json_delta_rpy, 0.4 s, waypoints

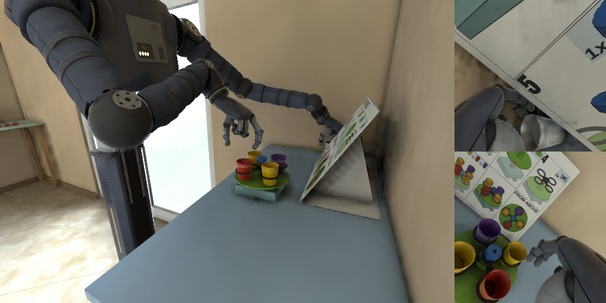R 380 50 169, 0 -1 -100, 100 6 0, 70, tips 15 5 124, 24 89 125, 6 89 125, -10 40 65, -21 40 59. L 594 552 55, -11 34 -93, -95 -31 0, 66, tips 15 -6 124, 24 -87 126, 6 -87 125, -10 -40 66, -21 -39 60. Base. Camera 634 -495 336, -46 83 -30, 88 47 -4

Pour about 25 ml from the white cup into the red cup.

{"right": {"position": {"x": 2.1, "y": -24.6, "z": 11.2}, "rotation": {"roll": 0.0, "pitch": 0.0, "yaw": 5.0}, "grip": 0.73, "thumb": {"thumb_x": 0.0, "thumb_y": -0.5, "thumb_z": 0.0}, "index": {"index_x": 0.0, "index_y": 0.3, "index_z": 0.0}, "middle": {"middle_x": 0.0, "middle_y": 0.3, "middle_z": 0.0}, "ring": {"ring_x": 0.0, "ring_y": 0.0, "ring_z": 1.0}, "little": {"little_x": 0.0, "little_y": -1.0, "little_z": 1.0}}, "left": {"position": {"x": 0.0, "y": -1.3, "z": -8.2}, "rotation": {"roll": -0.1, "pitch": -0.3, "yaw": 0.2}, "thumb": {"thumb_x": 0.0, "thumb_y": 0.1, "thumb_z": 0.0}, "index": {"index_x": 0.0, "index_y": 0.4, "index_z": 0.0}, "middle": {"middle_x": 0.0, "middle_y": 0.4, "middle_z": 0.0}, "ring": {"ring_x": -0.1, "ring_y": 0.2, "ring_z": -0.4}, "little": {"little_x": -0.6, "little_y": -0.1, "little_z": -0.3}}}
